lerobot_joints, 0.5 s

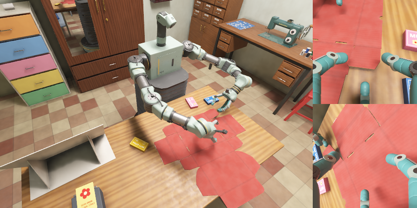R joints 88 17 -88 46 -80 93 -105, 631 -33 72, -13 65 -75, 15 -73 -67, 93, tips 0 -57 151, 43 25 150, -49 28 151. L joints 59 49 -52 95 -94 88 -141, 507 157 54, -1 -77 -64, -87 -31 39, 66, tips 0 41 146, 36 -21 146, -36 -20 146. Torso joints 223. Base. Camera 942 -610 876, -59 37 -71, 53 85 1
{"right_j1.pos": 87.8, "right_j2.pos": 17.2, "right_j3.pos": -88.0, "right_j4.pos": 46.0, "right_j5.pos": -79.7, "right_j6.pos": 92.8, "right_j7.pos": -105.3, "right_grip.pos": 66, "right_thumb_x.pos": 0.0, "right_thumb_y.pos": -57.3, "right_thumb_z.pos": 150.6, "right_index_x.pos": 42.8, "right_index_y.pos": 24.9, "right_index_z.pos": 149.5, "right_middle_x.pos": -49.4, "right_middle_y.pos": 28.4, "right_middle_z.pos": 151.3, "left_j1.pos": 58.9, "left_j2.pos": 49.1, "left_j3.pos": -52.3, "left_j4.pos": 94.8, "left_j5.pos": -94.5, "left_j6.pos": 87.5, "left_j7.pos": -140.6, "left_grip.pos": 47, "left_thumb_x.pos": 0.0, "left_thumb_y.pos": 40.8, "left_thumb_z.pos": 146.5, "left_index_x.pos": 35.7, "left_index_y.pos": -20.7, "left_index_z.pos": 146.1, "left_middle_x.pos": -35.8, "left_middle_y.pos": -20.5, "left_middle_z.pos": 146.2, "t1.pos": 222.8, "forward.pos": 0.0, "left.pos": 0.0, "turn_left.pos": 0.0}

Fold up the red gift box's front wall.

{"right_j1.pos": 83.1, "right_j2.pos": 15.9, "right_j3.pos": -88.1, "right_j4.pos": 43.0, "right_j5.pos": -79.8, "right_j6.pos": 89.9, "right_j7.pos": -108.3, "right_grip.pos": 54, "right_thumb_x.pos": 0.0, "right_thumb_y.pos": -44.2, "right_thumb_z.pos": 146.6, "right_index_x.pos": 36.3, "right_index_y.pos": 21.0, "right_index_z.pos": 146.6, "right_middle_x.pos": -44.0, "right_middle_y.pos": 25.2, "right_middle_z.pos": 146.6, "left_j1.pos": 55.8, "left_j2.pos": 47.6, "left_j3.pos": -51.5, "left_j4.pos": 100.9, "left_j5.pos": -97.6, "left_j6.pos": 81.0, "left_j7.pos": -130.4, "left_grip.pos": 47, "left_thumb_x.pos": 0.0, "left_thumb_y.pos": 40.6, "left_thumb_z.pos": 146.4, "left_index_x.pos": 35.9, "left_index_y.pos": -20.8, "left_index_z.pos": 146.1, "left_middle_x.pos": -36.1, "left_middle_y.pos": -20.5, "left_middle_z.pos": 146.2, "t1.pos": 222.8, "forward.pos": 0.0, "left.pos": 0.0, "turn_left.pos": 0.0}
